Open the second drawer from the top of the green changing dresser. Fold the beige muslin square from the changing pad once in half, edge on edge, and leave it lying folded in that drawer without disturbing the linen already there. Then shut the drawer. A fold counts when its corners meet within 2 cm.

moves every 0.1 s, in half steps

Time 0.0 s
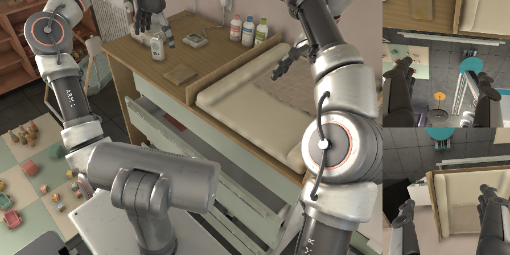C545 R572608394500600500432500573126t500425645i523574647m500574647r477574647e559579315 L473607462500600500568500427126t500576645i523426647m500426647r477426647e416580410

Lt500499500i500501500m500501500r500501500
R496506501500496500500t500506500i500494500m500494500r500494500 L491510497502496499500t500494500i500506500m500506500r500506500
R488512502502490499500t500511500i500489500m500489500r500489500 L475524493505490496500t500488500i500512500m500512500r500512500
R479520500502482499500t500511500i500489500m500489500r500489500e521492481 L455542489509482495500t500488500i500512500m500512500r500512500
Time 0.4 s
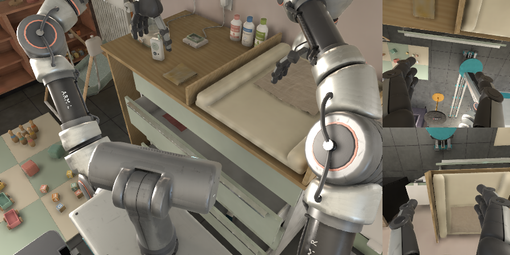C545 R571610394500600501428499570116t500432646i523565647m500565647r477565647e559579314 L470611461501600503572501431115t500568645i523435647m500435647r477435647e411582410

R473526500502474499500t500509499i500490499m500490499r500490499e533496479 L438558481512474492500t500490500i500511500m500511500r500511500
R472530498502470499500t500507499i500489499m500489499r500489499e536502481 L434570476514470490500t500493500i500511500m500511500r500511500
R474530497501468498500t500506500i500489500m500489500r500489500e530502482 L434578474515472487500t500495500i500511500m500511500r500511500
R476530497501468498500t500506500i500488500m500488500r500488500e521500487 L436582474514472485500t500494500i500511500m500511500r500511500
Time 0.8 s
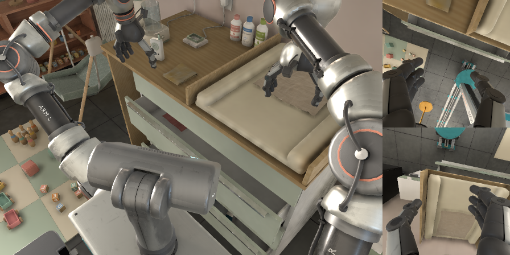C545 R565616393501600502414500551095t500440645i523553647m500553647r477553647e566579310 L455627456508598515585501448094t500559646i523448647m500448647r477448647e388595405

R475528495499468498500t500507500i500487500m500487500r500487500e515500489 L441582472514472485500t500493500i500511500m500511500r500511500e404588465
R479526492498468499500t500508500i500488500m500488500r500488500e514500492 L447584470514476483500t500492499i500504500m500504500r500504500e414572443
R483524491498468499500t500509500i500488500m500488500r500488500e512500492 L452584466513478481500t500491499i500505500m500505500r500505500e420568430
R482524489498468499500t500510499i500488500m500488500r500488500e512502492 L459588469512478478500t500490500e428566422
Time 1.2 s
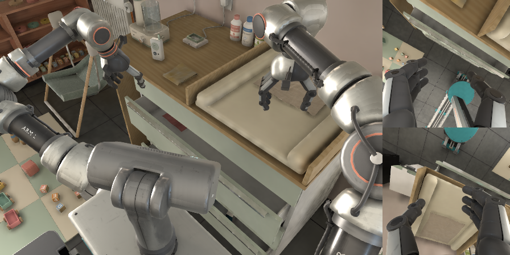C545 R561622392502600501404502529073t500448645i523538647m500538647r477538647e569578308 L445646450518594528593493464078t500551645i523455647m500455647r477455647e368614394

R483524491498470499500t500510500i500488500m500488500r500488500e513504494 L464594471509478476500t500500499i500501500m500501500r500501500
R484524490498470499500t500511500i500495500m500495500r500495500e515504493 L473600473506480473500t500494500i500505500m500505500r500505500
R486524488498468499500t500511500i500495500m500495500r500495500e515504493 L484602476506480471500t500499500i500501500m500501500r500501500
R487524485496468499500t500511500e513506496 L496602480501482470500t500495500i500501500m500501500r500501500
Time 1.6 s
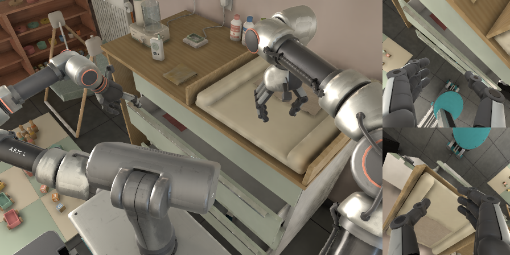C545 R557628389503600500400503505053t500460645i523530647m500530647r477530647e572579306 L440668444533587538594474478071t500547645i523458647m500458647r477459647e356626375

R488526487496468499500t500512500e516508497 L509604487497482470500t500494500i500503500m500503500r500503500
R486526488496468501500t500503500i500497500m500497500r500497500e516508497 L518604499495482468500t500484499i500508499m500508499r500508499
R486526488496468501500t500511498i500493499m500493499r500493499e515506495 L530600508491482469500t500499500i500501500m500501500r500501500
R487526485496468501500t500504500i500499500m500499500r500499500 L537594518487480472500t500502500i500497500m500497500r500497500
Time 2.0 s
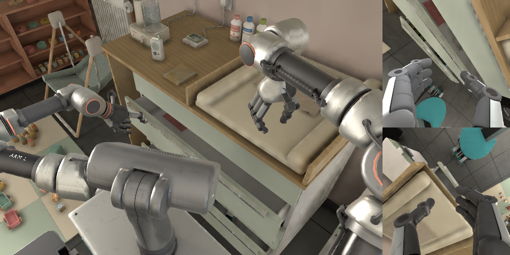C545 R554633386504600498402503480039t500469645i523525646m500525646r477525646e576581305 L446690445547579539587451493059t500539645i523462647m500462647r477462647e353635370

R487526485496468501500t500509498i500497499m500497499r500497499 L544592526486478475500
R487528485498468501500t500500501i500503500m500503500r500503500 L550588533485478477500t500503500
R485530486499468502500t500499500 L552582541482478481500e524524587
R485532486499468504500e518512497 L554578546480476483500e535528596
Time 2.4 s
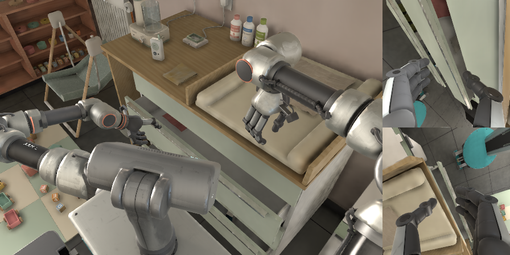C545 R551640382503600498410502456038t500471645i523527646m500527646r477527646e580583305 L457709452554575537577437514067t500543645i523458647m500458647r477458647e357640386

R485532486499468504500e518510497 L556574552481474485500e544526597
R483534486501470504500 L554568553481474487500e549522594
R484534488503472503500 L552560553482474489500e551524585
R487528491503478503500 L543548545485478492500
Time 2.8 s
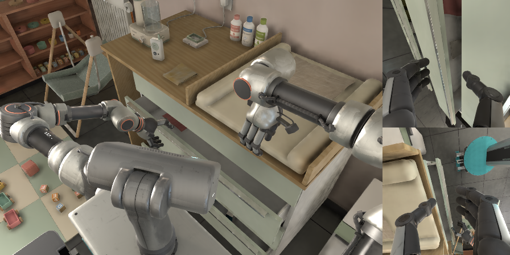C545 R547647380501600500422501438040t500470645i523527646m500527646r477527646e585586304 L469723464555575537565434537067t500543645i523458647m500458647r477458647e368646406

R489520493501484504500 L529532533491486497500
R493512496501490502500 L517518520493492498500
hold
L499500502500498500500
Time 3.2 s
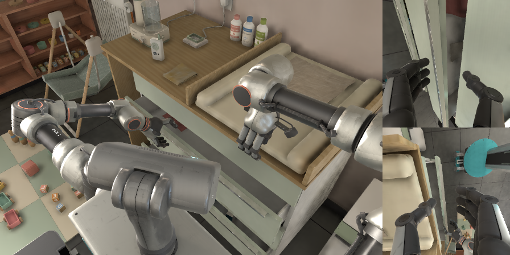C545 R546649379500600500426500433040t500470645i523527646m500527646r477527646e586588304 L472726467554575537562434543067t500543645i523458647m500458647r477458647e373648413

hold
L500500500
hold
hold
L506514506
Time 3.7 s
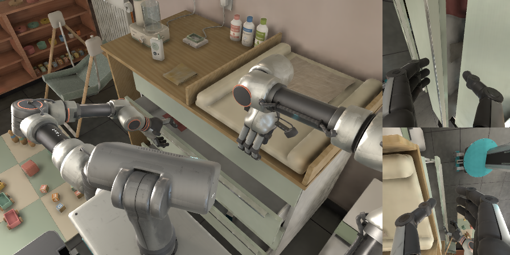C545 R546649379500600500426500433040t500470645i523527646m500527646r477527646e586588304 L472726467554575537562434543067t500543645i523458647m500458647r477458647e373648413

L515530514
L522542518
L523546520501500502500
L517542516
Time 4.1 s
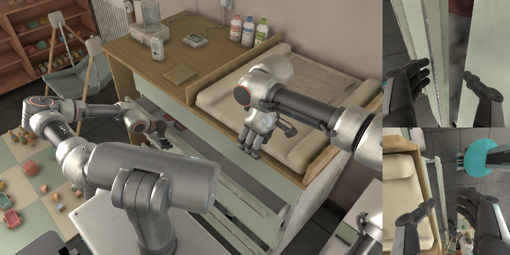C545 R546649379500600500426500433040t500470645i523527646m500527646r477527646e586588304 L477735471554576537562434543067t500543645i523458647m500458647r477458647e379650419

L509538508
L503534503
L501534502
L495532497
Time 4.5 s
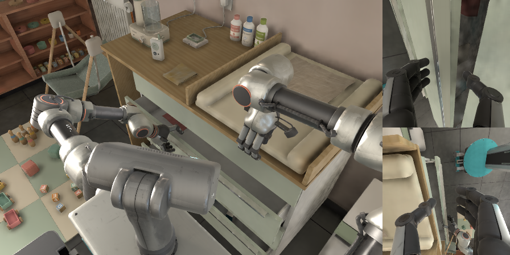C545 R546649379500600500426500433040t500470645i523527646m500527646r477527646e586588304 L478743472554576537562435543067t500543645i523458647m500458647r477458647e384652423

L491528492
L481516485499500502500
L472504475497498505500
L459498462493498511500
